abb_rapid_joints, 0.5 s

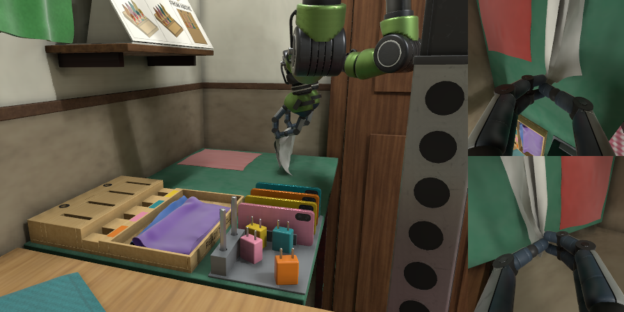R joints 21 -15 109 -7 -104 -37, 384 -312 128, 45 12 -88, 85 23 47, 0, tips 0 -5 141, 12 5 144, -12 5 144. L joints -59 5 89 12 -97 75, 334 -122 129, 45 12 -88, -85 -23 -47, 0, tips 0 -2 139, 12 -8 145, -12 -5 144. Torso joints 803. Base. Camera -168 898 350, 54 -81 -25, -83 -55 -1
T_ROB_R: MoveAbsJ [21.2,-15.4,109.4,-7.1,-103.6,-37.2], vmax, fine, tool0;
T_ROB_R: g_MoveTo 0.0;
T_ROB_R: Set_thumb [0.0,-5.1,140.6];
T_ROB_R: Set_index [11.5,4.9,143.8];
T_ROB_R: Set_middle [-11.5,4.6,144.0];
T_ROB_L: MoveAbsJ [-59.0,4.5,89.3,11.6,-97.0,75.0], vmax, fine, tool0;
T_ROB_L: g_MoveTo 0.0;
T_ROB_L: Set_thumb [0.0,-2.3,139.4];
T_ROB_L: Set_index [11.5,-7.8,144.6];
T_ROB_L: Set_middle [-11.5,-5.5,143.5];
Set_torso [802.6];
Set_base [0.0,0.0,0.0];

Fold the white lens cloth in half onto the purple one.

T_ROB_R: MoveAbsJ [17.2,-18.3,118.9,-3.0,-105.4,-32.7], vmax, fine, tool0;
T_ROB_R: Set_thumb [0.0,9.7,132.2];
T_ROB_R: Set_index [11.5,-7.9,137.5];
T_ROB_R: Set_middle [-11.5,-10.0,136.7];
T_ROB_L: MoveAbsJ [-58.6,0.6,101.2,5.7,-103.4,74.6], vmax, fine, tool0;
T_ROB_L: Set_thumb [0.0,-14.9,131.9];
T_ROB_L: Set_index [11.5,7.6,136.9];
T_ROB_L: Set_middle [-11.5,7.3,137.2];
